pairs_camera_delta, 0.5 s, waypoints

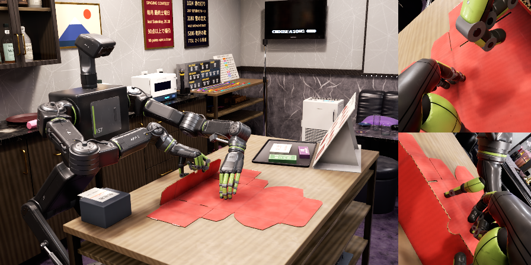R -9 159 1518, 29 95 11, 96 -28 -9, 29, tips 15 16 107, 16 77 108, 6 43 73, -9 39 64, -21 38 58. L 105 209 1502, 4 97 22, 40 -22 89, 96, tips 13 9 124, 21 -99 126, 3 -105 124, -12 -103 122, -28 -102 104. Base. Camera 592, -3 -97 -25

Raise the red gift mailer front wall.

R: position x=-61 y=-29 z=-16 rotation rx=+3.7 ry=-0.7 rz=+2.6 grip=+2 thumb thumb_x=+1 thumb_y=-1 thumb_z=+0 index index_x=+0 index_y=+0 index_z=+0 middle middle_x=+0 middle_y=+0 middle_z=+0 ring ring_x=+0 ring_y=+1 ring_z=+2 little little_x=+0 little_y=+1 little_z=+2 | L: position x=-1 y=+16 z=+10 rotation rx=+1.9 ry=+0.1 rz=+0.5 grip=-14 thumb thumb_x=+2 thumb_y=-4 thumb_z=+1 index index_x=+0 index_y=-1 index_z=+0 middle middle_x=+1 middle_y=+5 middle_z=+1 ring ring_x=+0 ring_y=+0 ring_z=+0 little little_x=+0 little_y=+0 little_z=+0 | base forward=+0 left=+0 turn_left=+0.0
